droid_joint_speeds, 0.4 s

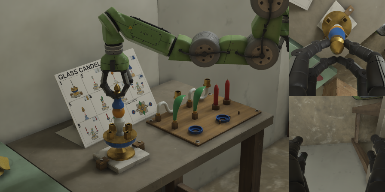R joints 36 -20 67 67 63 -152 -60, 389 -424 975, 0 0 -100, 6 100 0, 126, tips 18 -74 147, 18 74 147, -18 74 147, -18 -74 147. L joints 37 4 74 35 60 -148 63, 463 490 1046, 0 0 -100, -76 -65 0, 21, tips 19 18 147, 18 -19 146, -18 -6 142, -18 7 142. Torso joints 795. Base. Camera -709 1431 1692, 68 -62 -40, -68 -73 -3

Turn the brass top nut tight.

[0.00, -0.01, 0.04, -0.02, 0.02, -0.03, 0.02, 0.00, 0.000, 0.000, 0.000, 0.000, 0.000, 0.000, 0.000, 0.000, 0.000, 0.000, 0.000, 0.000, -0.03, 0.21, -0.22, 0.02, 0.04, -0.05, -2.02, 0.95, 0.000, 0.000, 0.000, 0.000, 0.000, 0.000, 0.000, 0.000, 0.000, 0.000, 0.000, 0.000, -0.007, 0.000, 0.000, 0.000]
